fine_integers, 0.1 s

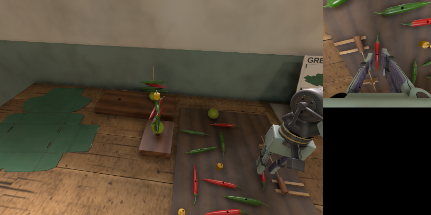R 534 -268 909, -1 0 -100, 22 98 0, 21. Base. Camera 240 12 1359, 75 11 -65, 15 -99 0
53393,-26803,90905,-3428,-31170,-55,2107,0,0,0

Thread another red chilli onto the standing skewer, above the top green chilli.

53383,-26805,89415,-3438,-31180,-50,2106,2,0,0
